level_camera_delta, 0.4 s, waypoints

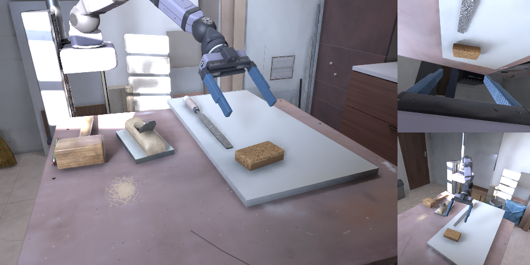R 126 251 688, 40 58 -71, 87 0 49, 128. Camera 402, 0 43 90, 100 1 0

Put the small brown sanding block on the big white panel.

done
